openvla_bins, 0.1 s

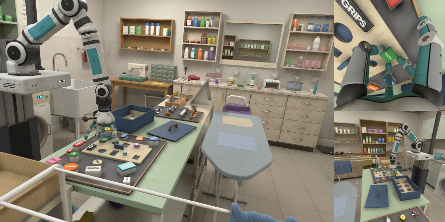R -327 143 1195, -6 97 25, 27 -22 94, 40, tips 0 -29 146, 89 -29 145, 18 21 145, -18 21 146, -89 -29 145. Base. Camera 519, 7 -96 -27

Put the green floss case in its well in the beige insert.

129 125 127 128 127 128 92 128 126 128 134 126 125 129 130 128 128 130 128 122 126 124 128 128 128
